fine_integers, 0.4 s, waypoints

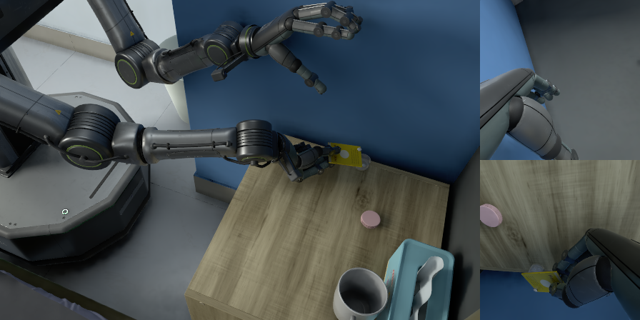R 856 104 57, 66 74 -12, -11 -5 -99, 0, tips 18 43 148, 28 60 149, 8 60 149, -12 49 70, -26 48 64. L 816 66 350, 97 -16 -20, -21 0 -98, 114, tips 18 13 147, 25 -124 148, 5 -125 149, -15 -125 145, -33 -123 122. Camera 898 -552 842, -24 56 -79, 92 38 0
85565,10398,5717,-15848,6499,-5073,0,1837,4309,14799,2788,6034,14883,806,5999,14883,-1227,4909,7032,-2592,4845,6367,81605,6563,35023,-12948,14745,-12398,11420,1789,1265,14699,2510,-12414,14840,471,-12456,14909,-1493,-12520,14469,-3343,-12301,12236

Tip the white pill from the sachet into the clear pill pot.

86035,11142,5056,-15855,8613,-4035,0,1878,4807,14673,2738,5693,14780,740,5698,14743,-1166,4859,7082,-2536,4847,6357,81610,6551,35019,-12942,14753,-12397,11420,1790,1259,14701,2510,-12408,14843,471,-12448,14910,-1494,-12519,14469,-3343,-12297,12238
